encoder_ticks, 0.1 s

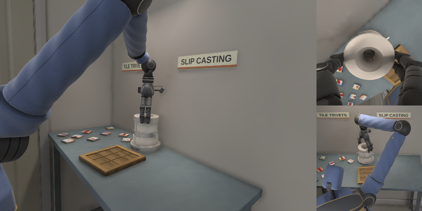R joints -12 139 20 111 -70 44 -66, 623 -463 170, 0 0 -100, -94 -33 0, 123, tips 0 -74 177, 15 71 178, -15 72 179. Torso joints 380. Base. Camera -226 -849 344, 93 35 -12, 36 -93 5
1911,3634,2273,3307,1253,2552,1296,123,0,-74,177,15,71,178,-15,72,179,380,0,0,2048

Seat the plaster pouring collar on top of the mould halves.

1909,3635,2273,3306,1253,2553,1296,109,0,-68,178,15,66,179,-15,68,180,380,0,0,2048
